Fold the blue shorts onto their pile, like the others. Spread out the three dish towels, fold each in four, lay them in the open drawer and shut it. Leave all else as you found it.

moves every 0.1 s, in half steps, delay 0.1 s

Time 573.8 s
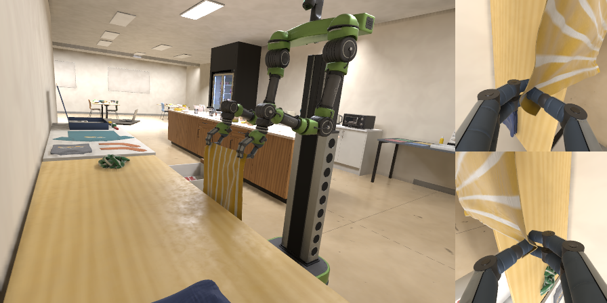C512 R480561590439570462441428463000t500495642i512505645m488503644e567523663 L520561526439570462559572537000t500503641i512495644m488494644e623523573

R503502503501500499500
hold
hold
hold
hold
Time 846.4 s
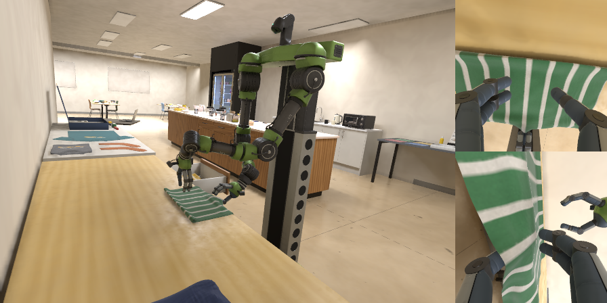C512 R495621553416518448485402491018t500483645i512518646m488518646e530563660 L456601529500600500447500585057t500538646i512463647m488464647e548553538

Rt500500501i500498500m500498500
Rt500505499i500496499m500496499
Rt500502500i500498500m500498500
Rt500506498i500495499m500495499
Rt500512495i500490497m500490497
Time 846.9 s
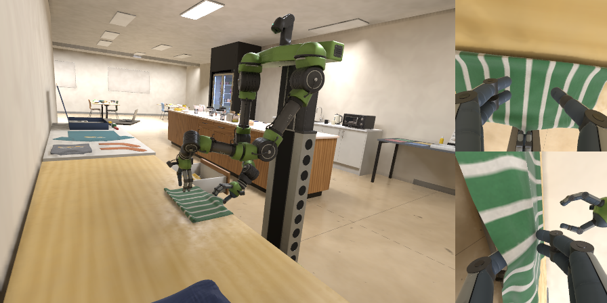C512 R495621553416518448485402491013t500485644i512515646m488515646e530563660 L456601529500600500447500585057t500538646i512463647m488464647e548553538

R504500501t500499500i500501500m500500501
Rt500505499i500495499m500495499
Rt500511496i500491497m500491497
Rt500515493i500488495m500488494
Rt500515492i500487495m500487494
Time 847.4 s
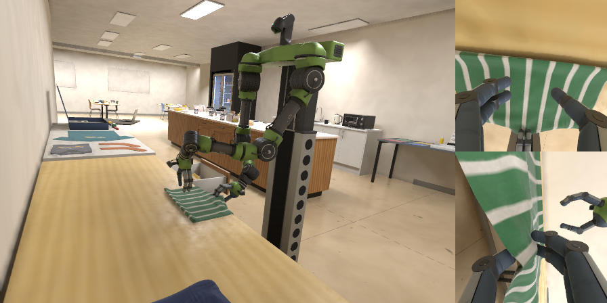C512 R495621553416518448485402491000t500494642i512507644m488508645e530563660 L456601529500600500447500585057t500538646i512463647m488464647e548553538

Rt500515492i500487495m500486494
Rt500517491i500486494m500485493
R501500501t500518490i500486493m500484493
Ri500485492m500484492
hold
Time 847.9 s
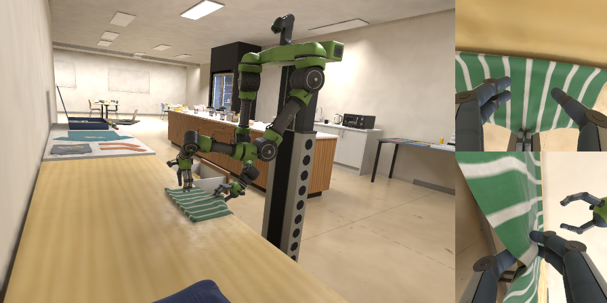C512 R495622553416518448485402491000t500495641i512506644m488507644e530563660 L456601529500600500447500585057t500538646i512463647m488464647e548553538

Rt500518489
hold
Ri500485493
hold
hold
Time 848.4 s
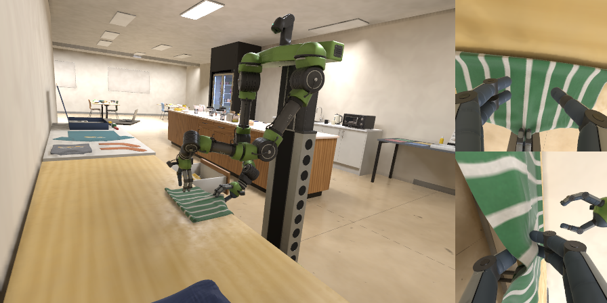C512 R495622553416518448485402491000t500495641i512506644m488507644e530563660 L456601529500600500447500585057t500538646i512463647m488464647e548553538

hold
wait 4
R501490501501500499500 L503502500
R501482501 L501508499
R500468500503500494500 L503514497
R500460500504500493500 L503518494
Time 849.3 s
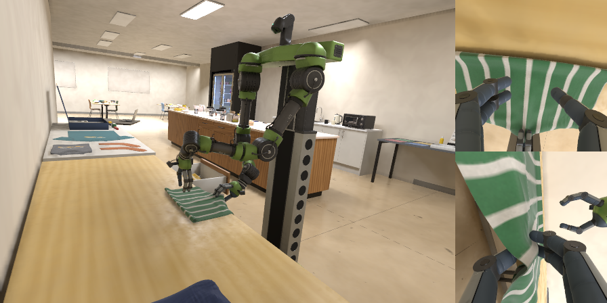C512 R495620553417519448484402490000t500495641i512506644m488507644e530563661 L456602529500600500447500585057t500538646i512463647m488464647e548553538

R499452499505500491500 L503520494
R497450497505500491500 L503520494
R494448495505500491500 L503520497
R493450493504500493500 L501516499
R491450495505500494500 L503516500
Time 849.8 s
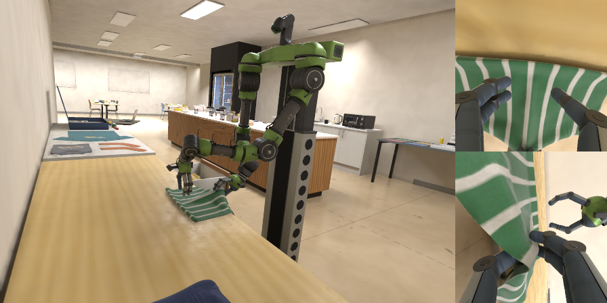C512 R495612553418525449479403487000t500495641i512506644m488507644e531562663 L456606528500600500447500585057t500538646i512463647m488464647e548553538

R491452495505500494500 L501516501
R493456496505500494500 L501514501
R494464495503500494500 L501510501
hold
hold
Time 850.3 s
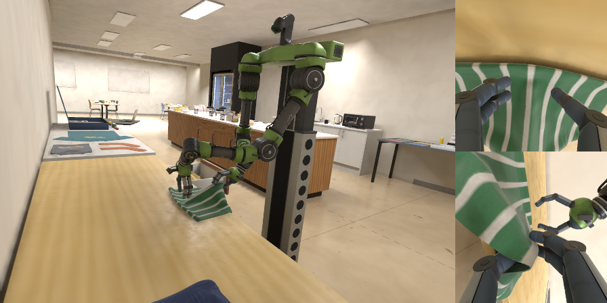C512 R493603552419531449474405484000t500495641i512506644m488507644e532562663 L456609528500600500447500585057t500538646i512463647m488464647e548553538

hold
hold
R501498501
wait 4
L504510501
L507520504499500499500
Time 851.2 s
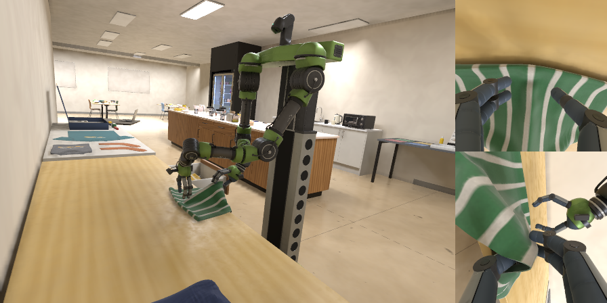C512 R492602551419531449474405484000t500495641i512506644m488507644e532562663 L456610528500600500447500585057t500538646i512463647m488464647e548553538

L507534507
L507540507496500499500
L507540507
L504532504
L503526503
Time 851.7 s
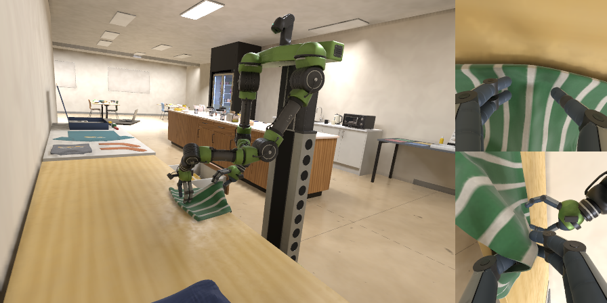C512 R492602551419531449474405484000t500495641i512506644m488507644e532562663 L457616529501600499447502585057t500538646i512463647m488464647e548553539

L501522501
L501518501
L501514501
hold
hold
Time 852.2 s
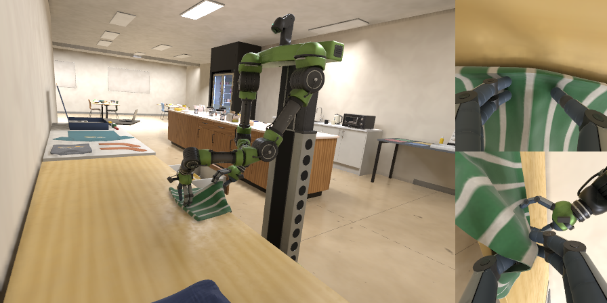C512 R492602551419531449474405484000t500495641i512506644m488507644e532562663 L457620529501600498447502585057t500537645i512463647m488464647e548553539

hold
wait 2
Lt500497500i500502500m500502500
Lt500492499i500507499m500507499
Lt500483497i500513498m500513498
Lt500474492i500520495m500520495
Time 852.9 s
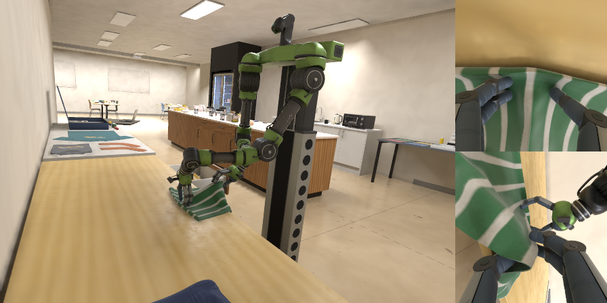C512 R492602552419531449474405484000t500495641i512506644m488507644e532562663 L457620529501600499447501585049t500533645i512467646m488467646e548553539

Lt500477493i500519496m500518496
Lt500487496i500512497
Lt500500502i500502501m500502501
Lt500512505i500492503m500493503
L503498500499500499500t500518506i500487504m500488504
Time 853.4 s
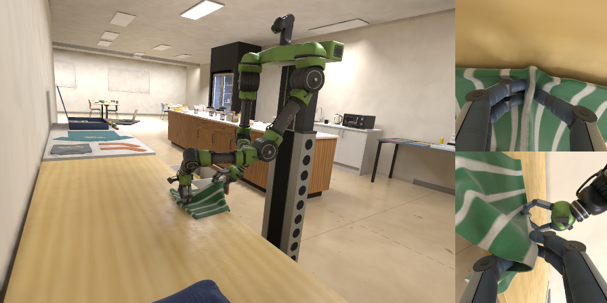C512 R492602551419531449474405484000t500495641i512506644m488507644e532562663 L457621529501600498447502585009t500512640i512485643m488485643e548553539

Lt500513505i500491503m500490503
Lt500508503i500493502m500492502
Lt500504502i500498501m500498501
L501504501t500498499i500504499m500505499
Lt500491498i500509498m500510498
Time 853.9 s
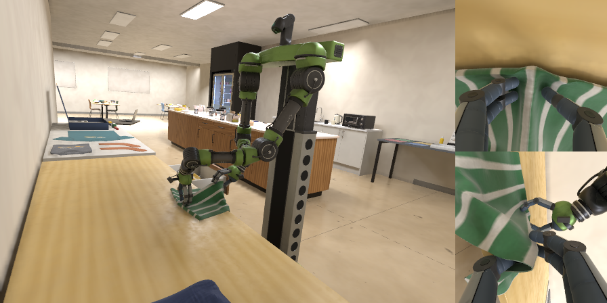C512 R492602551419531449474405484000t500495641i512506644m488507644e532562663 L457620529501600498447503585031t500524645i512475647m488475647e548553539

L501504501499500499500t500483493i500516495m500516495
Lt500477490i500519493m500519493
Lt500482492i500516494m500516494
Lt500491498i500509498m500509498
Lt500496501i500505500m500506500
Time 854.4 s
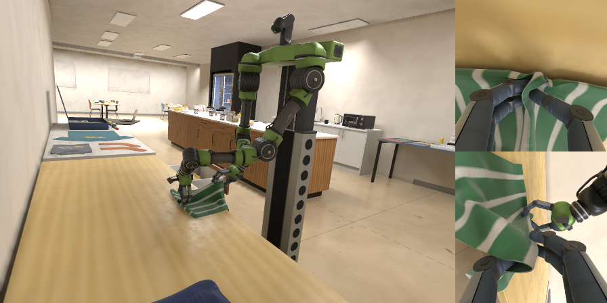C512 R492602551419531449474405484000t500495641i512506644m488507644e532562663 L457621529502600497447503585000t500505638i512491642m488491642e548553539

L501498501499500499500t500497501
hold
Lt500498500i500505499m500506499
L503502500497500500500m500505499
Lt500498500i500504499
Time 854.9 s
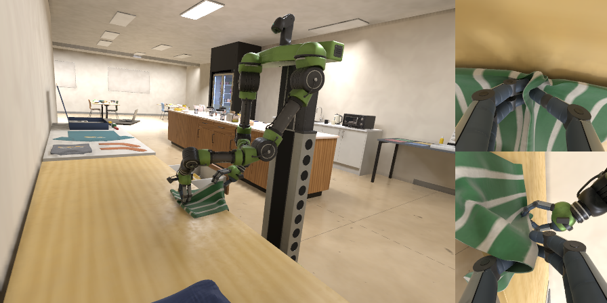C512 R492602551419531449474405484000t500495641i512506644m488507644e532562663 L457620529503600497447504585000t500506640i512491644m488491645e547553539

Lt500491497i500510497m500510496
L501502501499500499500t500484491i500516493m500516492
Lt500483491m500517492
L501504501i500517492
hold
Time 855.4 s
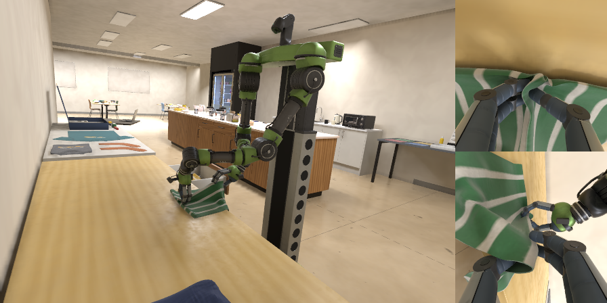C512 R492602552419531449474405484000t500495641i512506644m488507644e532562663 L457620529503600495447505585000t500505640i512491644m488491645e547553539

Lm500517492
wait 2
R501496501 L501496499501500501500
R501490501 L500486497
R503484500 L498470496503500503500
R503478500 L496456496503500503500
R504476501 L496446496504500504500
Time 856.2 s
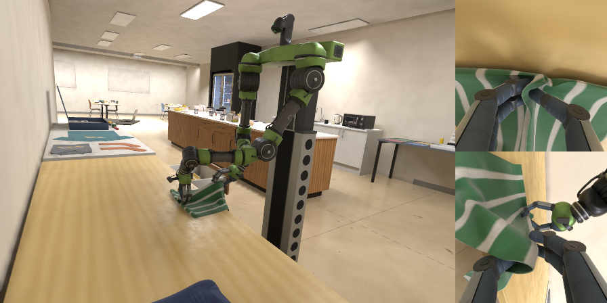C512 R492601552419531449474405484000t500495641i512506644m488507644e532562663 L457619529503600496447505585000t500505641i512492645m488492645e547553539

R503474503 L494444495506500503500
R503472503 L494442495506500503500
R501470501 L494442495
R501466501 L494438497503500503500
R503460500 L496432499
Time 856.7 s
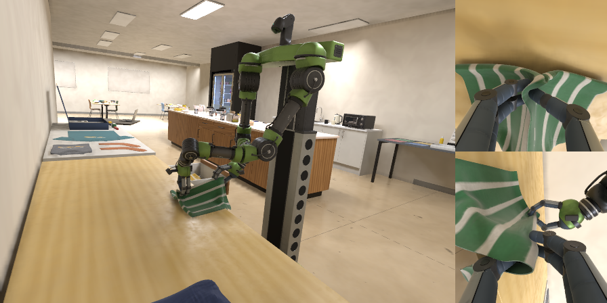C512 R493596552419531449474405484000t500495641i512506644m488507644e532562663 L455607528501600500447501585000t500505641i512492644m488492645e547552538

R503456500 L497428500
R503452500 L499426499
R503452503 L499424499
R501450501 L499424499
R501446501 L499422499
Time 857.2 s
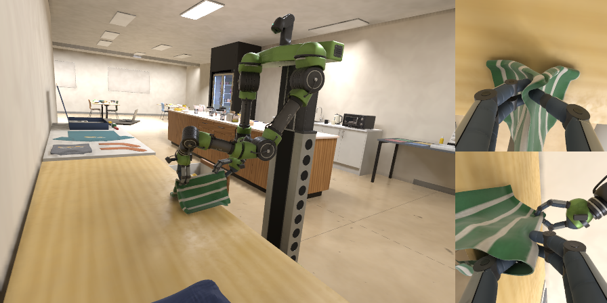C512 R493588552420531449474405484000t500495641i512506644m488507644e532562663 L454595527500600500447500585000t500505641i512492644m488492645e546551537

R503438500 L500422500
R503430500 L500420500
R503426500 L500420500
R501426501 L500418500
R501426501 L501420501
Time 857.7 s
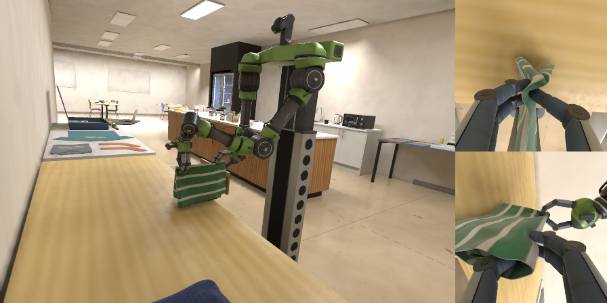C512 R493576552420531449474405484000t500495641i512506644m488507644e532563661 L454580527500600500447500585000t500505641i512492644m488492645e542549536

R501436501 L501430501
R503448503 L501444501
R503468503 L501466501
hold
L501492501
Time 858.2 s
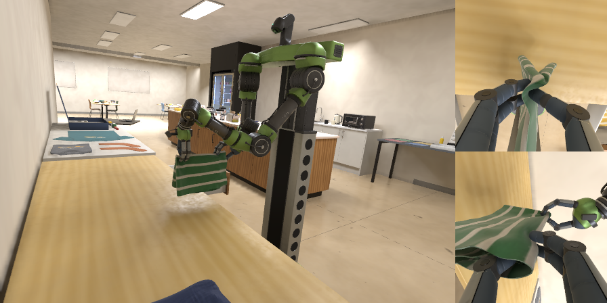C512 R493564552420531449474405484000t500495641i512506644m488507644e532563657 L454567527500600500447500585000t500505641i512492644m488492645e538547535

hold
R503498500
hold
hold
hold
